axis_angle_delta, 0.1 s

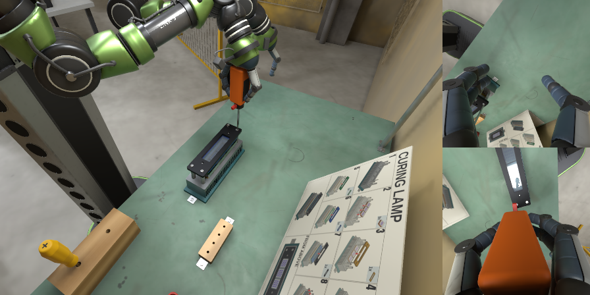R 487 62 256, 2 0 -100, -85 52 -1, 36, tips 0 -27 145, 12 26 146, -12 26 146. L 523 266 207, -1 -1 -100, 93 37 -2, 87, tips 0 53 146, 12 -52 147, -12 -51 146. Base. Camera 543 -471 622, -13 66 -74, 98 20 1

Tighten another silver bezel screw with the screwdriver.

right position: -0.1 -0.2 -0.7; rotation: -0.88 0.48 0.02 0.4; gripper: 2.1; thumb: 0.0 2.2 -0.8; index: 0.0 -1.9 -0.5; middle: 0.0 -1.9 -0.6
left position: 0.0 0.0 0.0; gripper: 8.8; thumb: 0.0 0.0 0.0; index: 0.0 0.0 0.0; middle: 0.0 0.0 0.0
base: 0.0 0.0 0.0
